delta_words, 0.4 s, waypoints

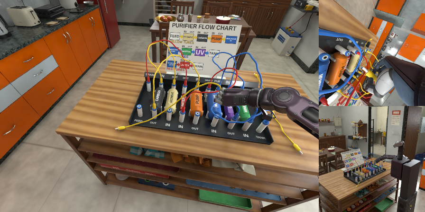R 243 386 440, -13 39 91, -97 16 -21, 1, tips 15 30 89, 15 51 90, 5 38 53, -9 36 47, -18 35 43. Base. Head 10 46. Camera 607, 0 72 70, 100 0 0

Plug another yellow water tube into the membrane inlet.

R right 30 down 69 away 21 tipnear 3 cw 11 tipleft 8 close 1t502517491i504483489m500500500r500499500l500500500 B500500499
